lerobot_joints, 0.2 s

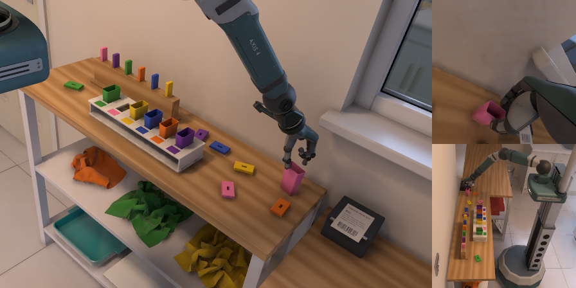R joints 32 84 59 1 -10, 657 -365 102, -5 -10 -99, 91 -40 -1, 26, tips 15 18 125, 15 75 125, 6 44 74. Torso joints 936. Camera -194 -680 737, 67 46 -58, 64 -75 15
{"j1.pos": 32.2, "j2.pos": 83.6, "j3.pos": 58.6, "j4.pos": 0.7, "j5.pos": -10.4, "grip.pos": 27, "thumb_x.pos": 15.1, "thumb_y.pos": 18.5, "thumb_z.pos": 124.7, "index_x.pos": 15.1, "index_y.pos": 74.5, "index_z.pos": 125.5, "middle_x.pos": 6.5, "middle_y.pos": 43.8, "middle_z.pos": 74.1, "t1.pos": 935.8}

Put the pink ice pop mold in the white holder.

{"j1.pos": 32.2, "j2.pos": 83.6, "j3.pos": 59.0, "j4.pos": 0.0, "j5.pos": -10.5, "grip.pos": 26, "thumb_x.pos": 14.9, "thumb_y.pos": 17.9, "thumb_z.pos": 124.7, "index_x.pos": 15.0, "index_y.pos": 74.5, "index_z.pos": 126.0, "middle_x.pos": 6.5, "middle_y.pos": 43.8, "middle_z.pos": 74.2, "t1.pos": 935.8}
